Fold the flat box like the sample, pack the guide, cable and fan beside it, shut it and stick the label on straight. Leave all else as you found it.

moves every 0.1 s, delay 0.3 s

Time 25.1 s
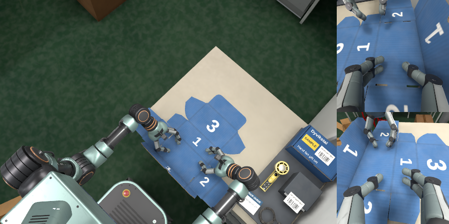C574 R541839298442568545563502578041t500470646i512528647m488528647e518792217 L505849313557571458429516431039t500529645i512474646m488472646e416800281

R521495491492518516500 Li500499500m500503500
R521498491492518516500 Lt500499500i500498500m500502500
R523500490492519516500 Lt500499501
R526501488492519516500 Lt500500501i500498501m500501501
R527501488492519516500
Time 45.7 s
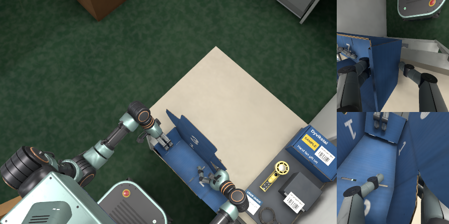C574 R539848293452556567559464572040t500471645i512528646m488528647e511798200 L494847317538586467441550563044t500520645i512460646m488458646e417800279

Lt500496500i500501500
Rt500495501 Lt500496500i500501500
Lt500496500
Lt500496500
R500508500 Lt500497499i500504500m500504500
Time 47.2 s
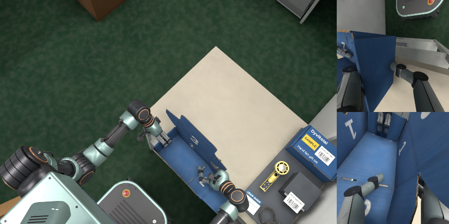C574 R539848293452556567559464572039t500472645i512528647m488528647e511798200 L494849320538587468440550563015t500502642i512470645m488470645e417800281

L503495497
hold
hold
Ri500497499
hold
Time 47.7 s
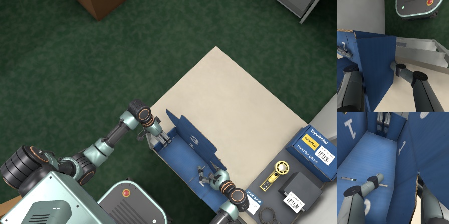C574 R539848293452556567559465572039t500471645i512528647m488528647e511798200 L494849319537587468440549563014t500503643i512472646m488472646e417800281

Lt500488493i500507498m500506498
Lt500496498i500502499m500502499
Lt500501500i500499500m500499500
Lt500502500i500498500m500498500
L502499499t500502499i500496500m500496500
Lt500502499i500495500m500495500
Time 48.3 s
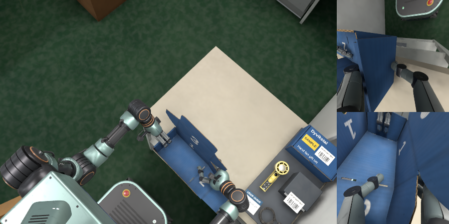C574 R539848293452556567559465572039t500471645i512528647m488528647e511798200 L494848319538587468440549563015t500504644i512472645m488472645e417800281

Ri500497499 Lt500518501i500490501m500491501
Lt500522501i500490501
Lt500521501
Lt500512501i500498500m500498500
Lt500510502i500503500m500499500
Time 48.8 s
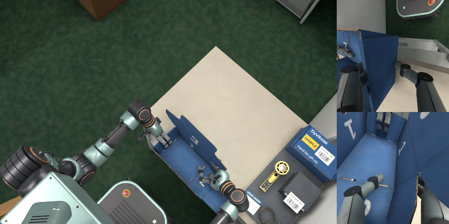C574 R539848293452556567559464572039t500471645i512528647m488528647e511798200 L495848319538587467440550563029t500512644i512466646m488466646e417800281

Lt500509502i500505500
Lt500510502i500506500
Lt500511502i500506500m500501500
Lt500512503i500505500m500503500
Lt500512503i500504500m500505500
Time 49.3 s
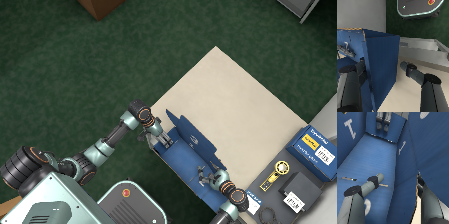C574 R539848293452556567559464572039t500472645i512528646m488528647e511798200 L495847319538586467440550563047t500525644i512461647m488460647e418800281

Lt500512503m500507500
Lt500513503i500503500m500507500
Lm500507500
Lt500514503m500506500
Li500499500m500505500
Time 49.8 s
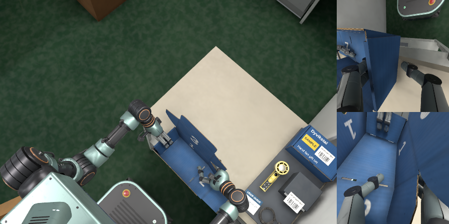C574 R539848293452556567559464572039t500472645i512528646m488528647e511798200 L495847319539586467440550563044t500526644i512466647m488465647e418800281

L498504501i500500499m500504500
Rt500494501 L498504501t500515502i500502500m500504500
L498503500i500504500
L498503500500499500500i500504500
Lt500514502m500502499
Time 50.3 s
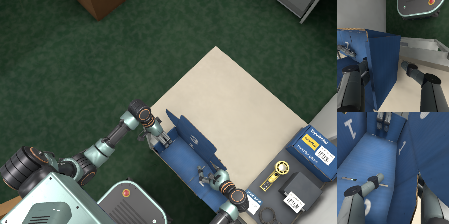C574 R539848293452556567559464572039t500472645i512528646m488528647e511798200 L495847319539586468440550563041t500528645i512468646m488471647e418800281

Ri500497500
hold
hold
Lt500498501i500505500m500501500
Lt500496500m500501500
Rt500495502 Lt500495500i500505500m500501500
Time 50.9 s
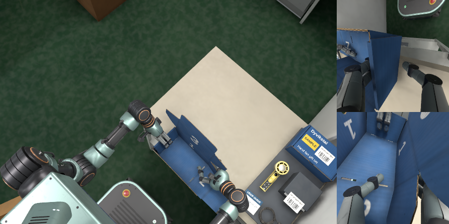C574 R539848293452556567559464572040t500471645i512528647m488528647e511798200 L495846318539586468440550562040t500530646i512472646m488473647e418800280

Lt500494500i500499500m500499500
L500502499t500495500m500499500
Lt500495500
Lt500495500
Lt500495500
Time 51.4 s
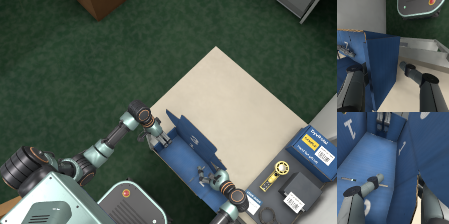C574 R539848293452556567559464572040t500471645i512528647m488528647e511798200 L495847319539586468440550562032t500523645i512474647m488473647e417800280

Lt500495500
Lt500495500
Lt500495500
Lt500495500
Lt500496498i500505499m500504499
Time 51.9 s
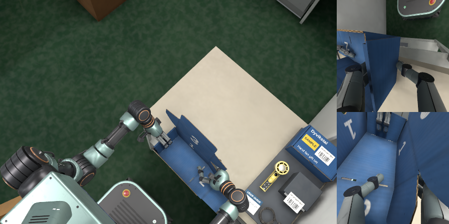C574 R539848293452556567559464572040t500471645i512528647m488528647e511798200 L495848318539586468440550562026t500516645i512473647m488472647e417800280

Ri500497499 Lt500489494i500511497m500511497
Lt500482490i500517495m500517495
Lt500481490i500515496m500515496
Lt500481490i500514496
hold
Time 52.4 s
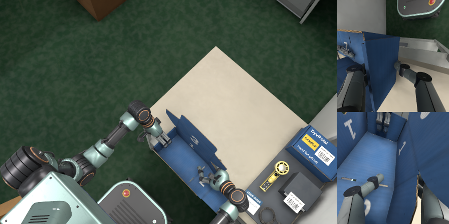C574 R539848293452556567559464572040t500471645i512528647m488528647e511798200 L495848318539586468440550562016t500510644i512478646m488477645e417800280

Lm500513496
hold
L501500500t500481490
L501502500
L501504500
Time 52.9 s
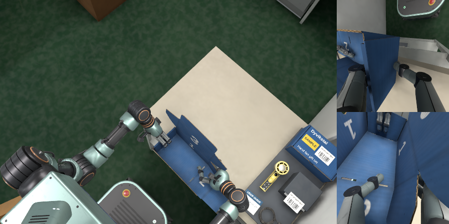C574 R539848293452556567559464572040t500471645i512528647m488528647e511798200 L495848318539587468440550562012t500509644i512480645m488480645e417800280

L501506500
L500508500
Ri500496499 L501509499
L501509499t500484492i500514496m500514496
L501509499
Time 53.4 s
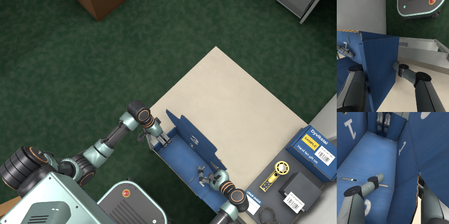C574 R539848293452556567559464572039t500472645i512528647m488528647e511798200 L495848319539586468440550562011t500508643i512480645m488479645e417800280

Rt500494502 L501506499
L501500499
L501498499499500501500
Lt500483492m500513496
L501499499
hold
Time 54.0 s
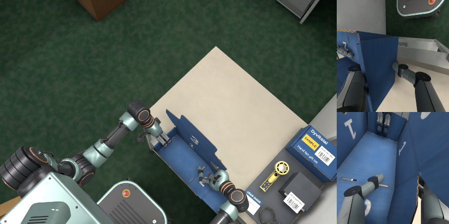C574 R539848293452556567559464572039t500472645i512528647m488528647e511798200 L494848319539587468440550562010t500507643i512480646m488479645e417800280

Lt500482490i500510496m500510497
hold
Lt500491496i500505499m500505499
Lt500501500i500500501m500499500
Lt500502500i500498500m500498500
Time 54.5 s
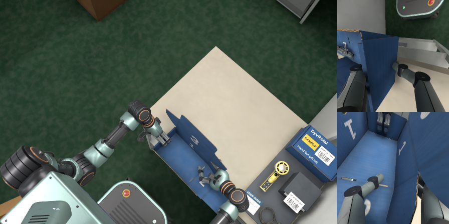C574 R539848293452556567559464573040t500471645i512528646m488528647e511798200 L494848319538587468439549562008t500507643i512483645m488482645e417800280

Lt500502500i500497500m500497500
Ri500496500 Lt500502500i500496500m500496500
Lt500511500i500492500m500492500
Lt500516501i500495501m500494501
Lt500516501i500498501m500498501
Ri500496499 Lt500507501m500502501
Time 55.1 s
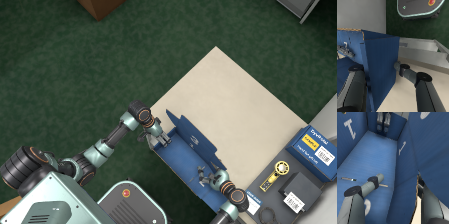C574 R539848293452556567559464572040t500471645i512528647m488528647e511798200 L495848319538586468440550562014t500511644i512480645m488479645e417800280

Lt500505501
L499501501501500501500m500501500
L500501500502500502500t500505502
Rt500495501 L500501500503500503500t500506502
L501500499503500504500
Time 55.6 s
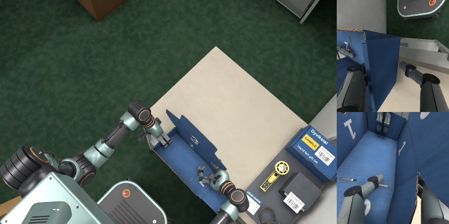C574 R539848293452556567559464572039t500471646i512528647m488528647e511798200 L495848318539586468440550562031t500523644i512475647m488475646e418800280

L500501500503500503500
Ri500497499
Lt500505501
hold
hold
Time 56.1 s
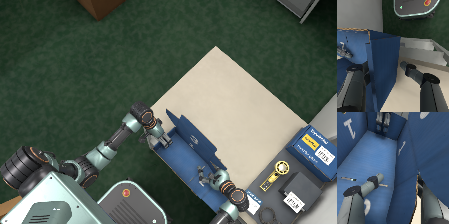C574 R539848293452556567559464572040t500471645i512528647m488528647e511798200 L495847318535589472438545564033t500525645i512476647m488476646e420800278

Lt500497501i500505500m500504500
Lt500496500
Lt500495500i500505500m500504500
Lt500495500i500505500m500504500
Ri500497499 L500500500t500495500i500505500m500504500
Lt500495500i500505500m500504500
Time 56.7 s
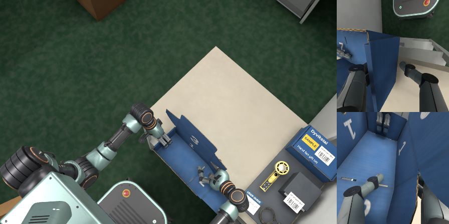C574 R539848293452556567559464572040t500471645i512528647m488528647e511798200 L495848318534590472438544565026t500522645i512479647m488479646e420800278

Lt500495500i500505500m500504500
Lt500495500i500505500m500504500
Lt500495500i500502500m500504500
Lt500495500i500500499m500504500
Lt500496498i500504498m500502499
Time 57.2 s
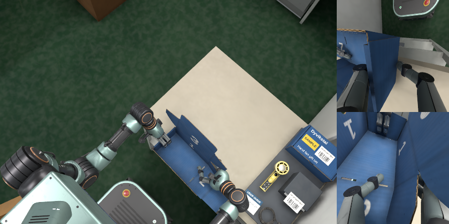C574 R539848293452556567559464572040t500471645i512528646m488528647e511798200 L495848318534590472438544565013t500515645i512486647m488484646e420800277

Lt500489495i500511496m500508497
Lt500481490i500517493m500514494
Lt500479489i500519492m500516493
Li500516493
Li500514494m500512495
hold
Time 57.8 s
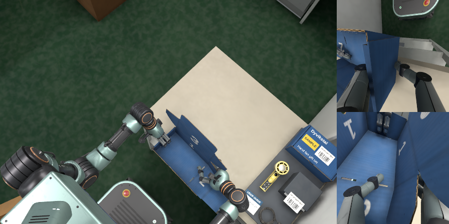C574 R539848293452556567559464572040t500471645i512528646m488528647e511798200 L495848318534590472437544565003t500510645i512490645m488489645e420800277

hold
L500499500498500498500
L500499501495500496500
L499499501494500494500
L499499501493500493500
L498499502493500493500
L498500502t500479489i500512495m500511495
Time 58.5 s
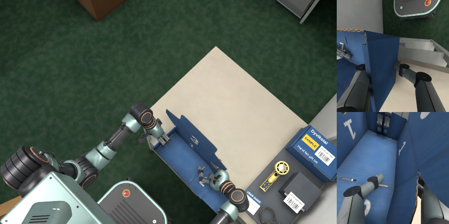C574 R539848293452556567559464572040t500471645i512528646m488528647e511798200 L495848318536588470438547563003t500510645i512491645m488490645e419800279

Rt500495502i500497500
L499503501
L499505501
Rt500495502 L498507501
L498509501
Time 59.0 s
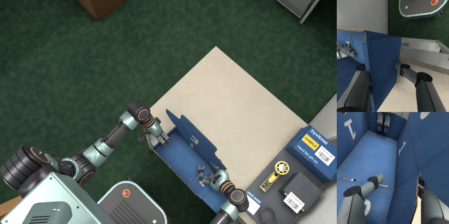C574 R539848293452556567559464572040t500471645i512528646m488528647e511798200 L495848318540585466440552561004t500512645i512491645m488491645e417800281

Ri500496499 L498510501
L498511501i500515495m500512495
Rt500494501
L499508500497501498500
Ri500495499 L499503500500501501500
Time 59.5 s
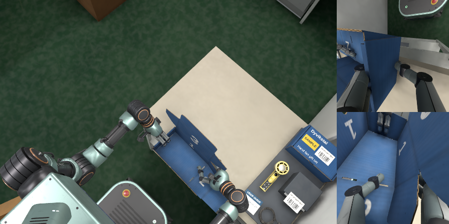C574 R539848293452556568559464572039t500472646i512529647m488528647e511798200 L495848318540585467440552561004t500512644i512490645m488490645e417800281

Rt500493501 L499501500500501501500
L499501500
Ri500495498
L499501500
hold
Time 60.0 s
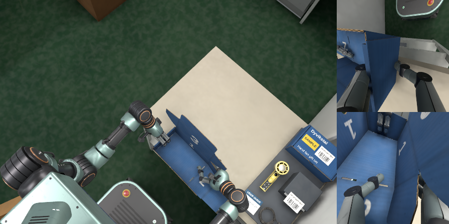C574 R539848293452556567559464572039t500472645i512528647m488528647e511798200 L495848318537587469439548563003t500511644i512491645m488490645e418800280

Ri500496499 Lt500489495i500507497m500506497
Lt500499500i500501500m500500501
Lt500501500i500499500m500498500
Lt500502500i500497500m500497500
Lt500503500i500497500m500497500
Rt500495502i500496500 Lt500508500i500491500m500492500
Lt500511500i500489500m500488500
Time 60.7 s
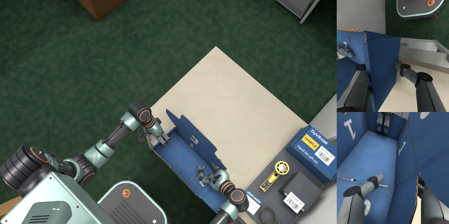C574 R539848293452556567559464572040t500471645i512528646m488528647e511798200 L495848318538587468439549562007t500513645i512489646m488489646e418800280

L500500500500500500500t500508500i500488500m500489501
Li500494501m500496501
Ri500496499 Lt500505501i500499501
L500497501
L499489501501500501500t500505502
